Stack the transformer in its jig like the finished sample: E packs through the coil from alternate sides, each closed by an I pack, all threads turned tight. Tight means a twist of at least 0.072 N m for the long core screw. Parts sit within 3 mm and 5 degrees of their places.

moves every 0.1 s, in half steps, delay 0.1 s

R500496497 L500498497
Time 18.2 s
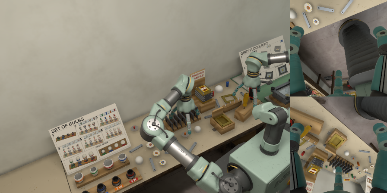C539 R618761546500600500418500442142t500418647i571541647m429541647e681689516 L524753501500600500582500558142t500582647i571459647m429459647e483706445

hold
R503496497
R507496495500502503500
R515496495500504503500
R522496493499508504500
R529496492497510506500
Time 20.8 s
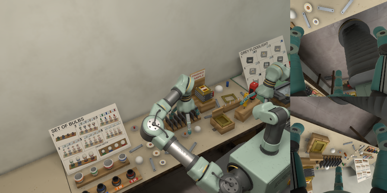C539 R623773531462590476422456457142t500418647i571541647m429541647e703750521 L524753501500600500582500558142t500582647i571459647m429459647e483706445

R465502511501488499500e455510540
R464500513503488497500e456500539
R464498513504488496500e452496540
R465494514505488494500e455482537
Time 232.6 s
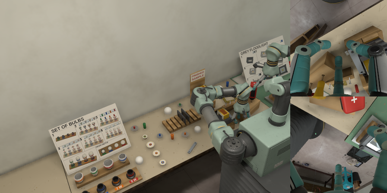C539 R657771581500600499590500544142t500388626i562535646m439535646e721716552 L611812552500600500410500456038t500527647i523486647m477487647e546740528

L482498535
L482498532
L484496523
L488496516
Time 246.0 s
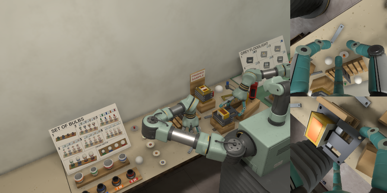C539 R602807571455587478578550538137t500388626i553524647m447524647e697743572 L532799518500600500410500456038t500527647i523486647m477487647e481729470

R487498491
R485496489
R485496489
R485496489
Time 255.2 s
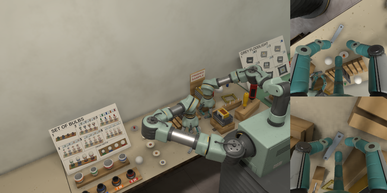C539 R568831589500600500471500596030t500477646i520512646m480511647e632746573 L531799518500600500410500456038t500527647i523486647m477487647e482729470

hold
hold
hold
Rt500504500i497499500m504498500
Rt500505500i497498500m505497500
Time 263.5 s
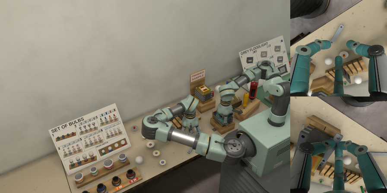C539 R585807546500600500410500456002t500483645i505503645m496503646e648740577 L531799518500600500410500456038t500527647i523486647m477487647e482729470

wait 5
Ri468481466
Rm534479463
Ri469481466m533479463
Ri470481466m532479463
Ri471481466
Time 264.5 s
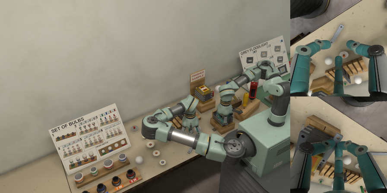C539 R585807546500600500410500456002t500483645i505503645m496503646e648740577 L531799518500600500410500456038t500527647i523486647m477487647e482729470

Rm531480463
Ri472481467m530480464
Rt500521488i481486478m521485476
R504502498t500505496i503499495m497498494
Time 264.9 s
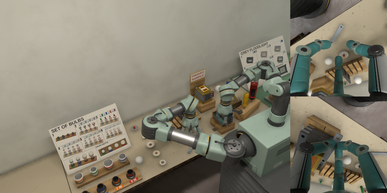C539 R585807546500600500410500456003t500483645i505503643m496503644e648740577 L531799518500600500410500456038t500527647i523486647m477487647e482729470

Rt500492501i522509503m477509502
Rt500490501i525511505m474511504
Rt500488503i521511505m478511505
Rt500492502i508506502m492506502
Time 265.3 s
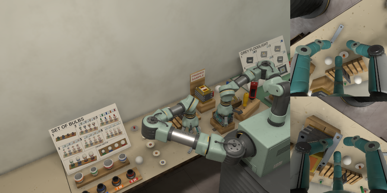C539 R586808546500600500410500456040t500474646i527512646m473512646e648740577 L531799518500600500410500456038t500527647i523486647m477487647e482729470

R501498499t500498501i501502501m500502501
Rt500501500i498500500
Ri497500500m503500500
hold
Ri498500500m502500500
Ri498500500
hold
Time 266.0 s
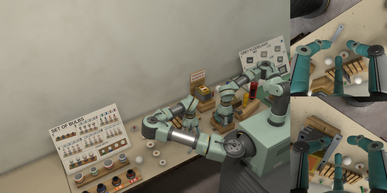C539 R585808546500600500410500456040t500472647i525514646m475514647e648740577 L531799518500600500410500456038t500527647i523486647m477487647e482729470

Rm501500500
hold
Rm501500500
R505498491i499500500m501500500
R512500481
R518502465
R525506452
R510506450
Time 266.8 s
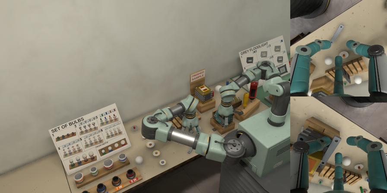C539 R587808543500600500410500456039t500472647i524514646m476514647e648741577 L531799518500600500410500456038t500527647i523486647m477487647e482729470

R492506455
R476504478
R473502503
R476500524
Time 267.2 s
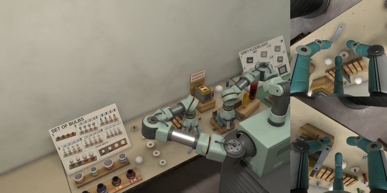C539 R586809538500600500410500456039t500472647i524514646m476514647e643742576 L531799518500600500410500456038t500527647i523486647m477487647e482729470

R480498533
R483498536
R489498533
R491498524t500501500
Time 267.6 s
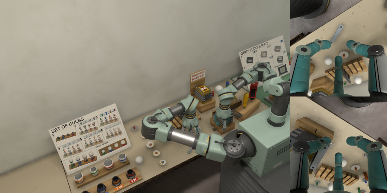C539 R582810542500600500410500456039t500472647i524514646m476514647e643742576 L531799518500600500410500456038t500527647i523486647m477487647e482729470

R495498517
hold
hold
R501498501
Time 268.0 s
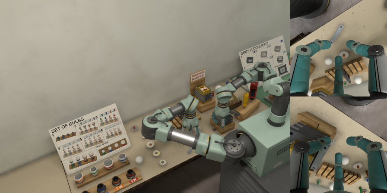C539 R581810545500600500410500456038t500473647i524514646m476514647e644742576 L531799518500600500410500456038t500527647i523486647m477487647e482729470

hold
R505498494
R508498488t500499500
R509498487
hold
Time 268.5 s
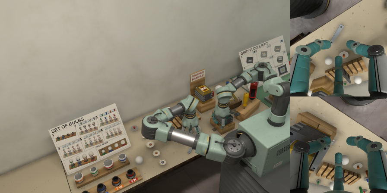C539 R582810544500600500410500456039t500473647i524514646m476514647e644742576 L531799518500600500410500456038t500527647i523486647m477487647e482729470

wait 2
R503498497
hold
R503496497t500497500i503502500m497502500 Lt500503500i503499500m497498500
R501486499t500488500i510506500m490506500 L503490500t500511500i510494500m490494500
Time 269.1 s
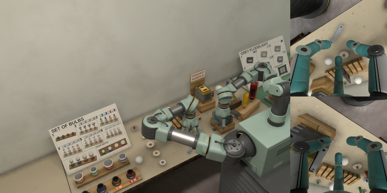C539 R582810544500600500410500456039t500472647i524514646m476514647e644742576 L531799518500600500410500456038t500527647i523486647m477487647e482729470

R501472499t500480500i517510500m483510500 L503482500t500519500i517490500m483490500
R503448500t500476500i522512500m478512500 L503478503500506500500t500524500i522487500m478488500
R506428503t500480500i519511500m482511500 L502484507500512503500t500526500i524486500m476486500
R512426522500502500500i512507500 L502490521497532506500t500524500i522487500m478487500
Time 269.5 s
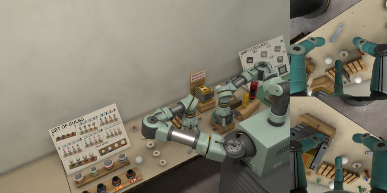C539 R582806544500600500410500456083t500450647i542524647m458524647e644738576 L531797518500600500410500457082t500550647i542476647m458476647e482728470

R522438547500504500500 L502494540498554509500m485491499
R536460585500508500500 L503496559498580514500t500508499i508496499
R551478619500510500500 L503496573498598517500
R562490643500512500500 L504498579501608520500
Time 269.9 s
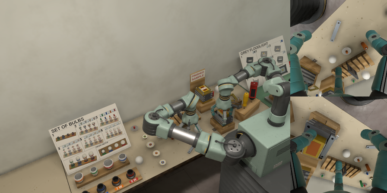C539 R586797554500600500409500459100t500442647i550529647m450529647e652733577 L531797526494600500401494490123t500570647i560465647m440465647e486724478

R568496657500512500500 L502498581504614520500
R570496661501512499500 L501496579507616520500e538470548
R570496664503512500500 L499496581508616518500e533476541
R570496664503514500500 L498496579511616518500e524484530
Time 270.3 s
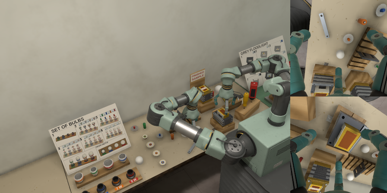C539 R594796575500600499407500464101t500442647i550529647m450529647e666732577 L531797537487599506410486540124t500570646i561465647m440465646e491720485

R570500664503514500500 L497498581513616515500e514492518
R570514664501514499500 L497498581516616512500
R570534664501514499500 L495498579517616511500
R568564663500512500500 L495498579520616508500
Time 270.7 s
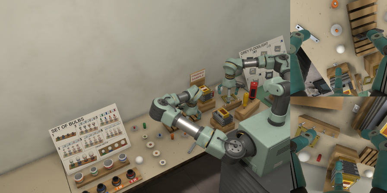C539 R605797600500600500404500470101t500442647i550529647m450529647e671732577 L530797550488597520450476583124t500570646i561465647m440465646e493719487

R567592658501512501500 L495498579520616505500
R559610637503510500500 L494498581521616500500
R549614610503510500500 L492496582521614498500
R533596571 L491498578520610496500
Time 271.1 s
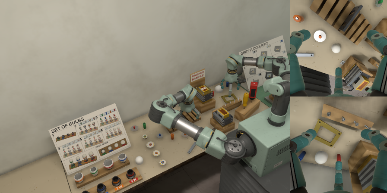C539 R614810623500600499403499476101t500442647i550529647m450529647e667742578 L530797563502594533505467594124t500570646i561465647m440465646e491723486

R517572537 L492496574520604493500
R506544514 L493500570518600492500
L495506568517596491500
L494518565515592489500
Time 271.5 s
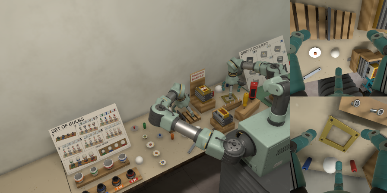C539 R617822630500600499402500478101t500442647i550529647m450529647e664748578 L530797574524591533551459575124t500570646i561465647m440465646e492731490

L497540560512582490500
L498560550509570490500
L500564533507550493500
R501498496 L499556518507530495500
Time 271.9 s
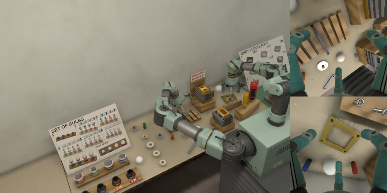C539 R617823630500600500402500478101t500442647i550529647m450529647e664749578 L529804584543587523576452544124t500570646i561465647m440465646e499741500

L500534506
R501496496 L501518499
hold
L501500496500500500500
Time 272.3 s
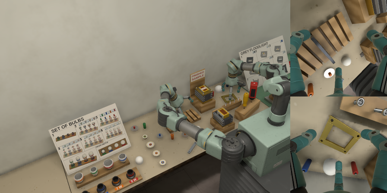C539 R617823630500600500402500478101t500442647i550529647m450529647e664749578 L529809585545587522578450538124t500570646i561465647m440465646e500745502

hold
hold
hold
hold
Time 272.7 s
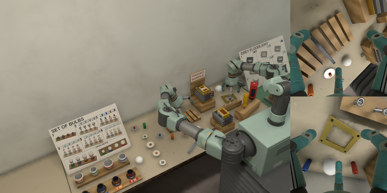C539 R617823630500600500402500479101t500442647i550529647m450529647e664749578 L529809585545587522578450538124t500570646i561465647m440465646e500745502

R500496494
R498496493 L500496494
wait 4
Lt500504501i499500500m501500500
Lt500513496
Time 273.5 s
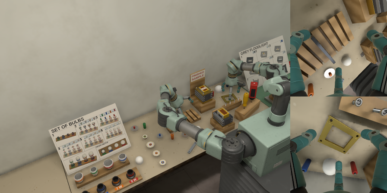C539 R617823630500600500402500478101t500442647i550529647m450529647e664749578 L529809585545587522578450538124t500570646i561465647m440465646e500745502

Lt500523490
Lt500523489
Lt500516492
Lt500511494
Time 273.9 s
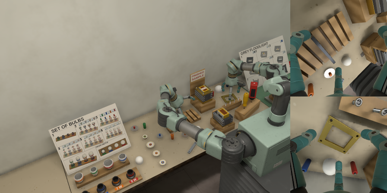C539 R617823630500600500402500479101t500442647i550529647m450529647e664749578 L529809585545587522578450538141t500596636i560465647m440465646e500745502

Lt500510494
Lt500510494
Lt500509493
Lt500506496
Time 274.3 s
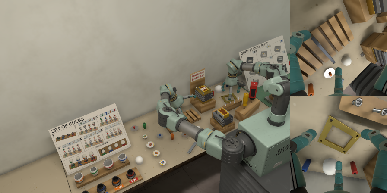C539 R617823630500600500402500479101t500442647i550529647m450529647e664749578 L529809585545587522578450538142t500609629i560465647m440465646e500745502

hold
hold
L498512496
L498528496
L498540496
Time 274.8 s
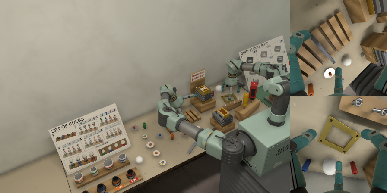C539 R617823630500600500402500479101t500442647i550529647m450529647e664749578 L529810585545587522578450538142t500612626i560465647m440465646e500746502

L500542497
L500532497
hold
hold
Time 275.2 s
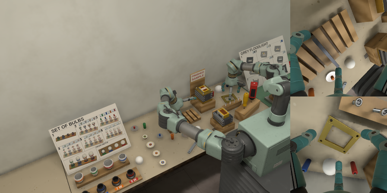C539 R617823630500600500402500479101t500442647i550529647m450529647e664749578 L529816585545587522578450538142t500612626i560465647m440465646e501750502

hold
hold
Li492505500m508505500
Li480512502m520512502
Li480512501m520512501
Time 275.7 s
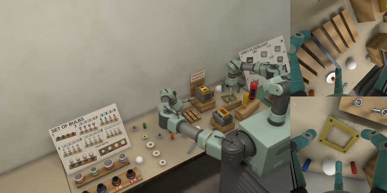C539 R617823630500600500402500479101t500442647i550529647m450529647e664749578 L529816585545587522578450538142t500612626i556468647m444467647e501750502

Li480511500m520511500
L503496497i478508500m521509500
Lm521507500
Li479506500
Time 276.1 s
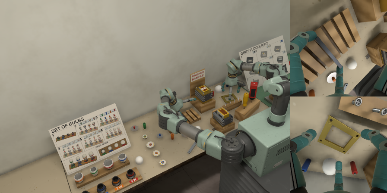C539 R617823630500600500402500478101t500442647i550529647m450529647e664749578 L528817585545587522578450538138t500612626i553474648m446473647e501750502

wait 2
L506482497
L506468497
L506436497
L510406495
L529382486
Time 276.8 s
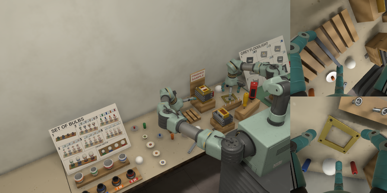C539 R617823630500600500402500479101t500442647i550529647m450529647e664749578 L529813585545587522578450538138t500612626i553474648m447474648e500746502

L554374473
L590378458
L623392445
L647422434e499438489
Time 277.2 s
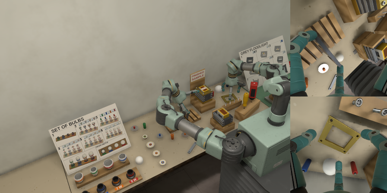C539 R617823630500600500402500479101t500442647i550529647m450529647e664749578 L537795582545587522578450538138t500612626i553474648m447474648e498735498

L660450429
L664474427
L664488427
L658492431
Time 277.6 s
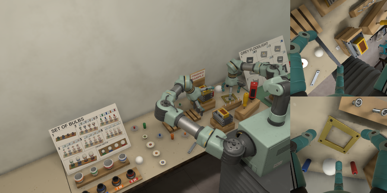C539 R617823630500600500402500479101t500442647i550529647m450529647e664749578 L561787572544587522578450538138t500612626i553475648m447474648e499728499

L646496435
L614496450
L579498461
L543504477
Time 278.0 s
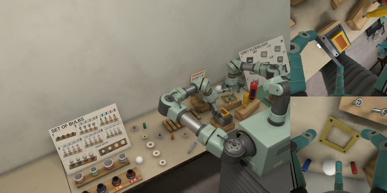C539 R617823630500600500402500479101t500442647i550529647m450529647e664749578 L582787563544587522578450538137t500612626i553475648m447475648e505725503

L521510486
L508516497
L506520503
L500520503
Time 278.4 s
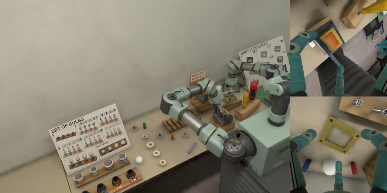C539 R617823630500600500402500479101t500442647i550529647m450529647e664749578 L586789561545587522578450538137t500612626i553475648m447475648e506726505

L494520497
L481514488
L467512480
L455516475
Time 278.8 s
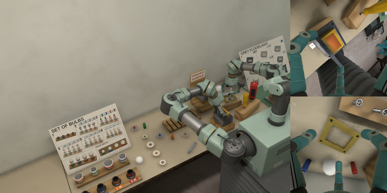C539 R617823630500600500402500478101t500442647i550529647m450529647e664749578 L585791562545587522578450538136t500612626i553477648m446477647e504727504

L451524474
L452536475
L458544478
L467548483
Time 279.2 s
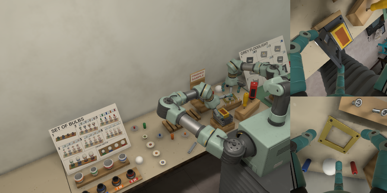C539 R617823630500600500402500479101t500442647i550529647m450529647e663749578 L578795558545587522578450538136t500612626i553477648m446477648e499730499

L474546487
L483540489
L491530492
L496518496
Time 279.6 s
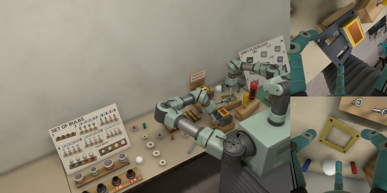C539 R617823630500600500402500479101t500442647i550529647m450529647e664749578 L574802557545587522578450538136t500612626i553477648m446476648e497735497

L498508496
hold
hold
hold
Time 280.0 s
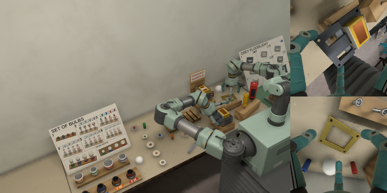C539 R617823630500600500402500479101t500442647i550529647m450529647e664749578 L574804557545587522578450538136t500612626i553477648m446476648e497736497

L501498499
L503498500e507496507
L507500501
L510498504
L513498504
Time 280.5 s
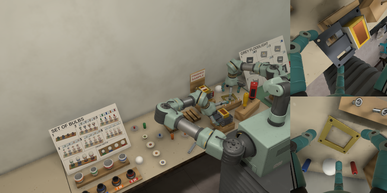C539 R617823630500600500402500479101t500442647i550529647m450529647e664749578 L575805557545587522578450538136t500612626i553477648m446476648e498735498

L514496505
L516498504
L514498505
L516498504
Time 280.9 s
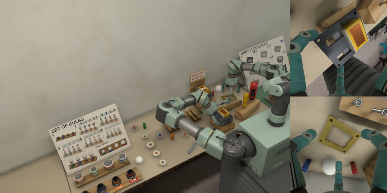C539 R617823630500600500402500479101t500442647i550529647m450529647e664749578 L576805558545587522578450538136t500612626i553477648m446476648e499735500

L516496504
L516496504
L514496505
L513498504
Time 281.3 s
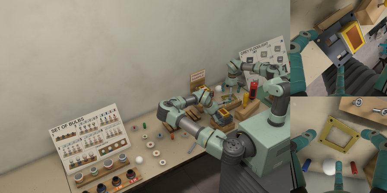C539 R617823630500600500402500479101t500442647i550529647m450529647e664749578 L579805559545587522578450538136t500612626i553477648m446476648e501735502

L513498504
L511498502
L510496501
hold
